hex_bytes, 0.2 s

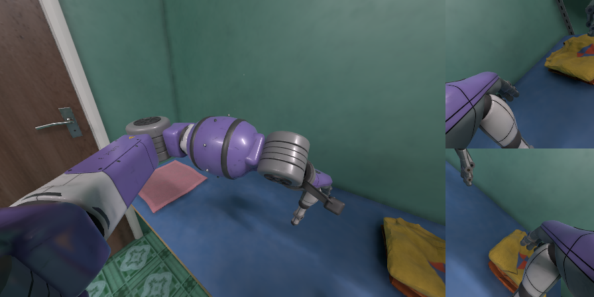R 381 292 88, 8 98 16, 45 -18 88, 96, tips 15 -12 123, 21 106 124, 4 107 125, -13 107 122. L 218 292 270, 14 98 10, -82 18 -54, 96, tips 15 12 123, 21 -106 124, 4 -107 125, -13 -107 122. Base. Head 43 26. Camera 1215, 0 44 90, 100 0 0

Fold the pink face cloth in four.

8008008008008008000008008008008008008008008008008008008008008008008008008000008008008008008008008008008008008008007BE93E80F800800
